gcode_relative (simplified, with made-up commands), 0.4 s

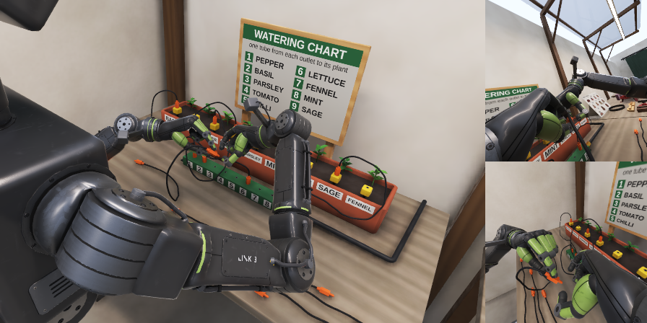R 470 -36 199, -48 46 -75, 70 72 -1, 27, tips 16 18 107, 16 75 107, 7 44 74, -10 40 66, -21 39 59. L 449 -15 221, 22 -82 -53, -45 39 -80, 0, tips 15 -36 124, 16 -57 126, 7 -45 63, -10 -44 56, -22 -42 50. Base. Camera -97 -470 664, 70 45 -56, 58 -81 8

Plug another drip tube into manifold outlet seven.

T1 G91 G1 X9.7 Y-72.5 Z3.6 A-2.4 B-1.2 C-2.8 S26.5
T2 G91 G1 X8.1 Y-8.2 Z-4.5 A1.8 B2.8 C1.5 S0.0
